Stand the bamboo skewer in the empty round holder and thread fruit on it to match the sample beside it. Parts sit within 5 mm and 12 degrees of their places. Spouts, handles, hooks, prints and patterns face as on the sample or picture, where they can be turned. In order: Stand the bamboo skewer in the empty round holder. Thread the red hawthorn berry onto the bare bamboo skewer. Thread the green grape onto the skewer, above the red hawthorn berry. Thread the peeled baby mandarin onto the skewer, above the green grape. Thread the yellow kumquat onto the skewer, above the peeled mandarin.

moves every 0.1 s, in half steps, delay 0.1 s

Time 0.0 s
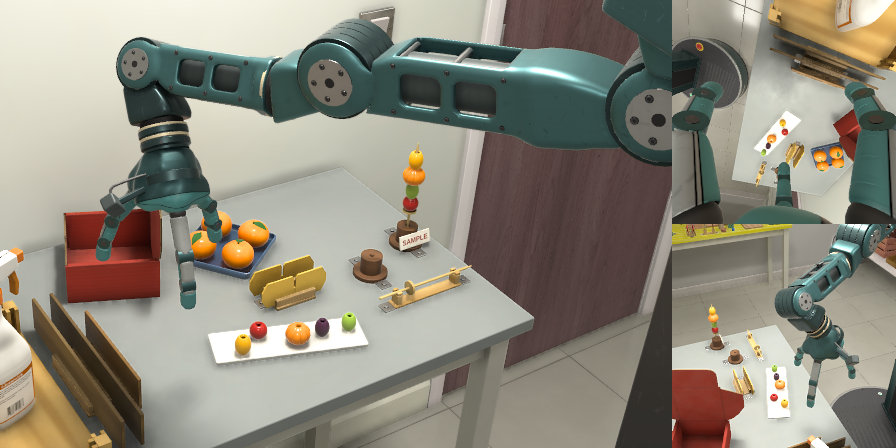C532 R462699541500600500461500592148t500416653i573542653m427542653e512624529

hold
R503506507500506500500t500506500i495497500m505497500
R506514518500514498500t500512500i490494500m510494500e513528507
R518528537501526496500t500511500i490494500m510494500e525556516
R530542556501538496500t500509500i491495500m509495500
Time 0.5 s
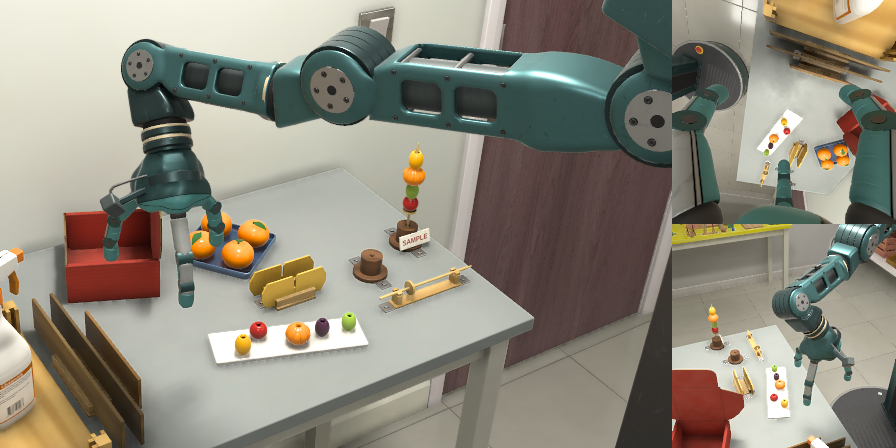C532 R464702545502600500471500596130t500426653i564537653m436537653e515630531

R542548567499546496500t500506500i491495500m509495500
R554546571497550495500t500505500i491495500m509495500
R564542572497546497500t500505500i491495500m509495500
R571540569497542497500t500507500i491495500m509495500
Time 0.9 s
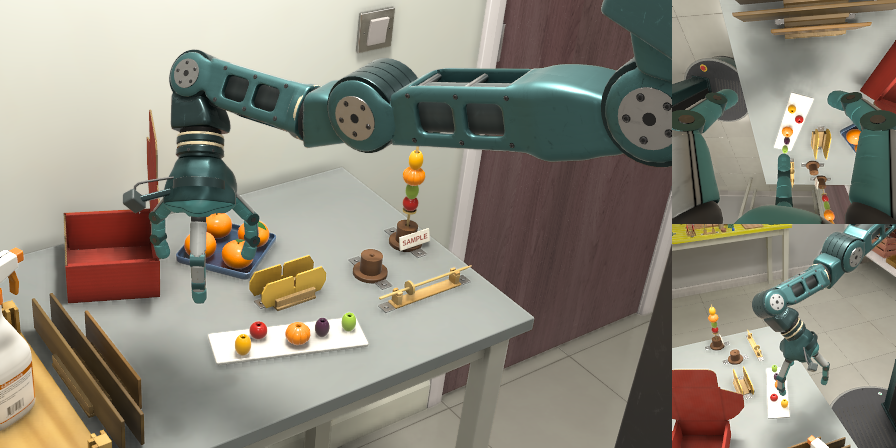C532 R475712559505600497506502600110t500434653i553531653m447531653e525644539

R573536566496540499500t500508500i491495500m509495500
R576532562498540500500t500508500i490494500m510494500
R579530561500540500500t500508500i490494500m510494500
R579528561500540502500t500508500i490494500m510494500
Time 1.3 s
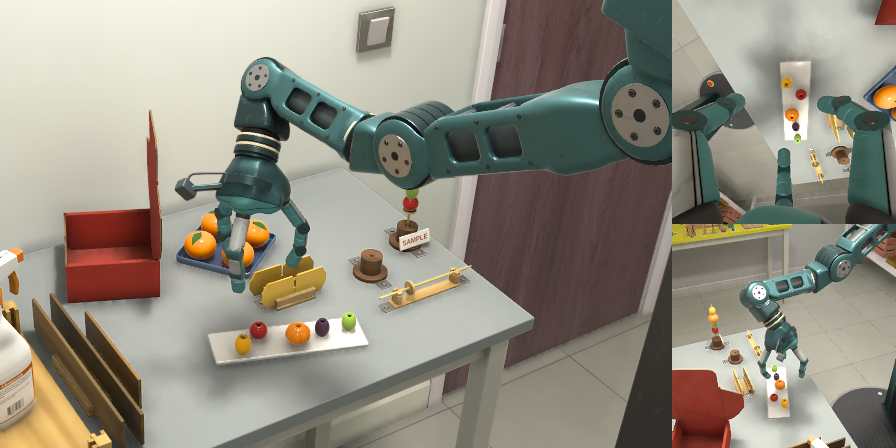C532 R491719573504600494536504593086t500443653i542524653m458524653e540657544

R581528561502542502500t500508500i490494500m510494500
R581528559503542503500t500508500i489494500m511494500
R584528556505542503500t500511500i489494500m511494500
R584526554505544503500t500512500i489493500m511493500
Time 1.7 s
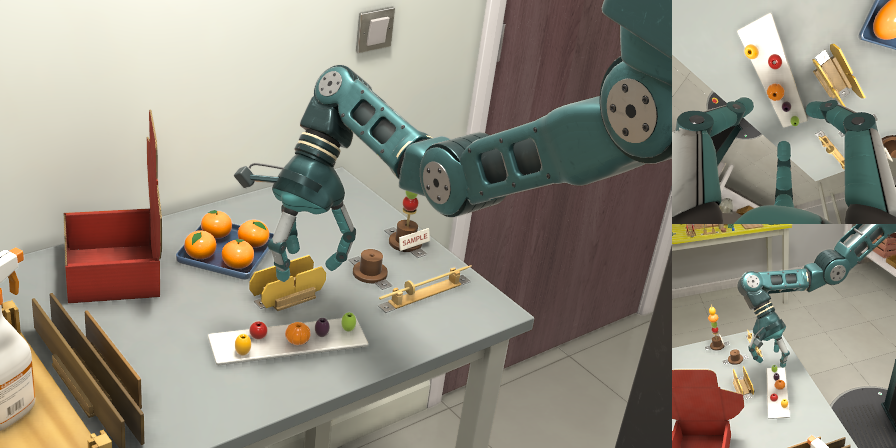C532 R507724585500600495561504579064t500452653i532518653m468518653e551664546

R586524554507544504500t500513500i489493500m511493500
R587524552507544504500t500513499i494497499m506497499
R587524550509542506500t500513499i495497499m505497499
R587524550509540506500t500507499i498499499m502499499
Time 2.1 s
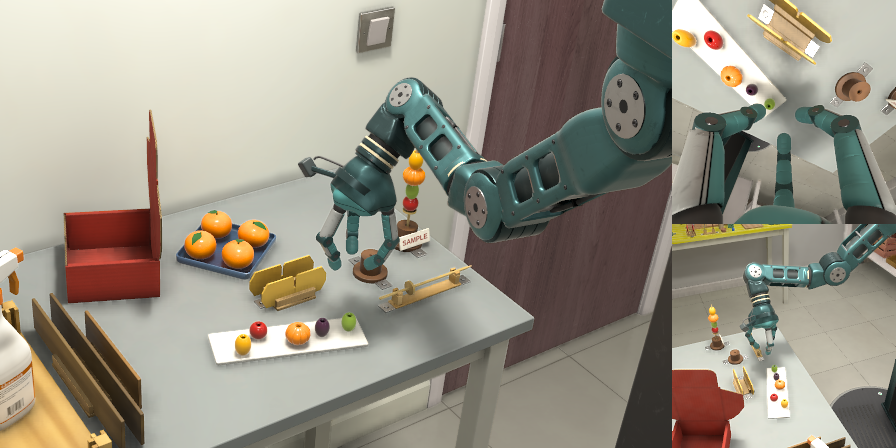C532 R528730598495600501585504552035t500471652i521512652m480512652e569674544

R588524548509540504500t500505498i489494496m511494496
R588522548509540504500t500501500i499499500m501499500
R586520548509538506500t500503501
R582518545508538508500
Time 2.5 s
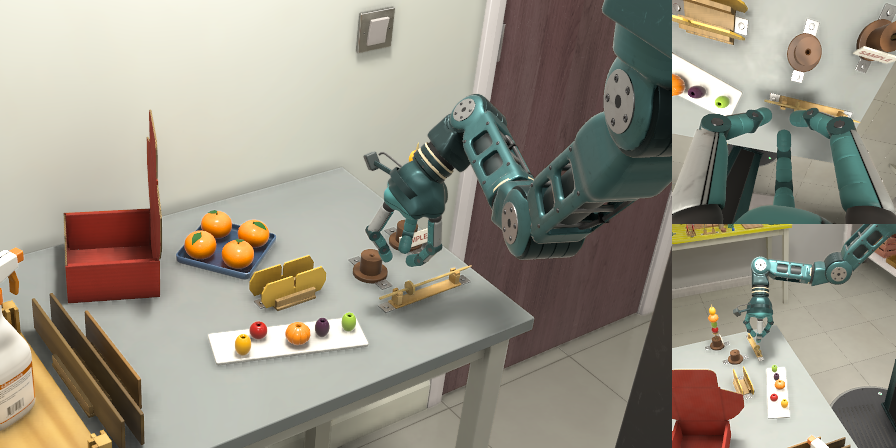C532 R545735607492599508596505528024t500475651i515509651m485509651e577677543

R566518535507530506500t500504501
R540518521505518503500t500507497i491495496m509495496
R518514510503510503500t500501500i501500501m499500501
R505506503i502501501m498501501
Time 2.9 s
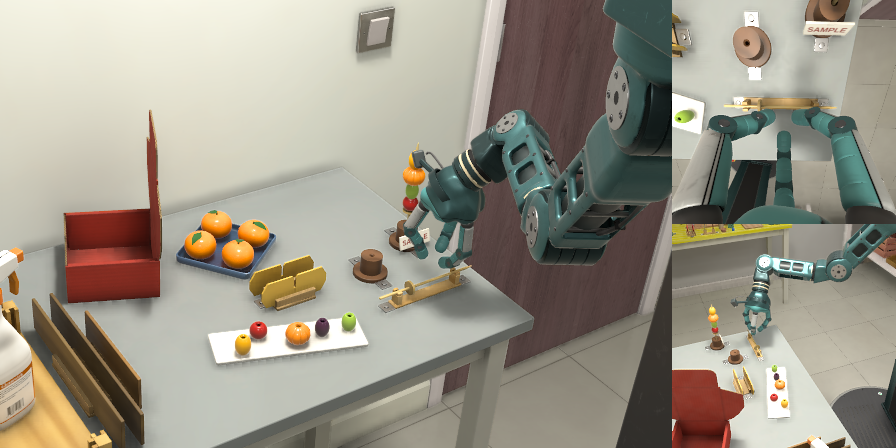C532 R557739614490599514599509509019t500481651i515508651m486508651e584679542

hold
hold
R496512501
R494526501
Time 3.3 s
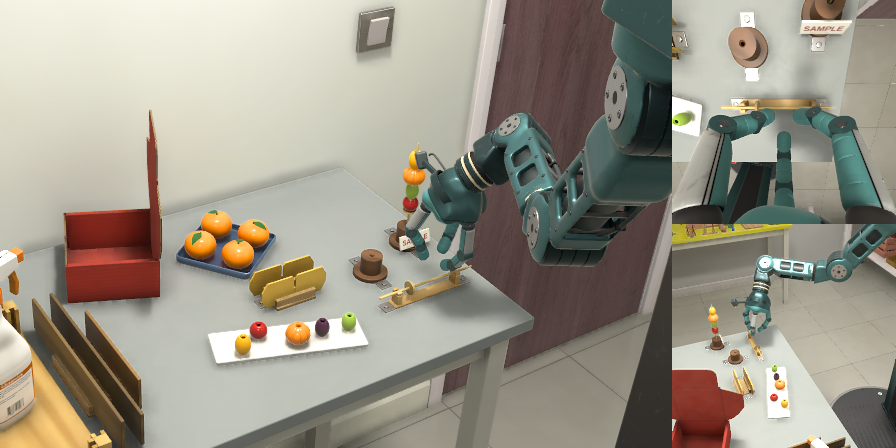C532 R557739614490598515599509508026t500478652i518511652m482511652e585679542

R492536500
R492538500
R493534503
R495526503
